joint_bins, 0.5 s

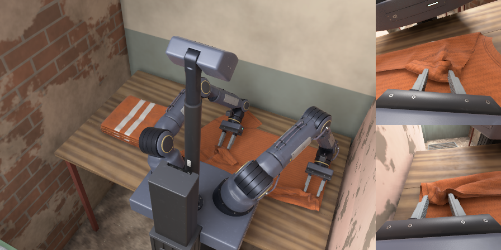R joints 17 67 -23 71 -19 89 -16, 329 -421 31, -84 0 -54, 0 100 0, 46. L joints -5 86 13 54 -12 101 9, 404 29 35, -84 0 -54, 19 94 -29, 45. Torso joints 585. Base. Camera -700 -328 1340, 63 32 -71, 45 -89 0

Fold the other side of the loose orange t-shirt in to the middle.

124 111 133 129 131 114 128 115 121 112 126 129 119 112 124 113 128 128 128 128
